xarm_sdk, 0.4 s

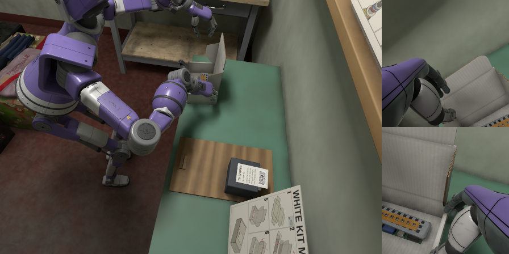R 539 -55 843, 4 42 -90, 99 -12 -2, 73, tips 15 2 124, 21 90 125, 4 91 125, -13 92 122. L 546 92 1048, 18 -2 -98, -98 9 -18, 31, tips 15 -24 124, 21 -70 125, 4 -70 125, -12 -70 122. Base. Camera 375 -833 1674, 9 58 -81, 99 -9 5
right.set_servo_cartesian([539.4, -54.9, 843.1, -179.0, -25.2, 82.7])
right.set_gripper_position(650)
right.move_thumb(15.1, 2.0, 124.3)
right.move_index(21.0, 90.1, 125.4)
right.move_middle(4.0, 90.7, 125.1)
right.move_ring(-12.5, 91.5, 121.8)
left.set_servo_cartesian([545.7, 92.4, 1048.2, -169.7, 0.0, -95.2])
left.set_gripper_position(274)
left.move_thumb(15.2, -24.0, 124.5)
left.move_index(21.0, -69.9, 125.1)
left.move_middle(4.0, -70.0, 125.1)
left.move_ring(-12.4, -70.2, 121.5)
base.move(0.0, 0.0, 0.0)

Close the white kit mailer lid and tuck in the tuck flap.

right.set_servo_cartesian([538.1, -52.3, 834.0, -178.9, -24.9, 82.6])
right.set_gripper_position(645)
right.move_thumb(15.0, 3.3, 124.2)
right.move_index(20.9, 90.1, 125.1)
right.move_middle(4.0, 91.1, 125.1)
right.move_ring(-12.6, 91.3, 121.8)
left.set_servo_cartesian([624.6, 60.2, 1055.0, -169.3, 0.0, -94.5])
left.set_gripper_position(276)
left.move_thumb(15.3, -23.7, 124.5)
left.move_index(21.0, -70.4, 125.1)
left.move_middle(4.0, -69.5, 125.0)
base.move(0.0, 0.1, 0.0)
